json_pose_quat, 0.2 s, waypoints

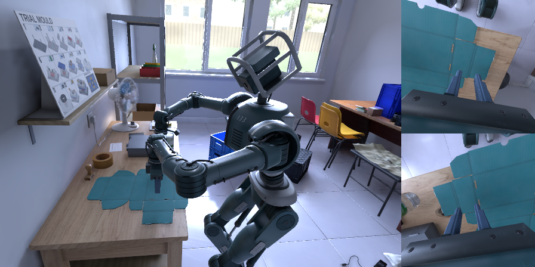R 450 -220 115, -1 0 -100, -2 100 0, 30. L 446 81 116, 0 0 -100, -2 100 0, 30. Base. Camera 370 893 703, -10 -92 -38, -99 9 6
{"right": {"position": [0.450, -0.220, 0.115], "rotation": [0.003, 0.008, -1.000, -0.001], "gripper": 0.030}, "left": {"position": [0.446, 0.081, 0.116], "rotation": [0.001, -0.008, 1.000, 0.001], "gripper": 0.030}, "base": [0.000, 0.000, 0.000]}

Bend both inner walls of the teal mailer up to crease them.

{"right": {"position": [0.454, -0.231, 0.071], "rotation": [0.002, 0.008, -1.000, -0.001], "gripper": 0.029}, "left": {"position": [0.452, 0.068, 0.076], "rotation": [0.003, -0.007, 1.000, -0.001], "gripper": 0.029}}
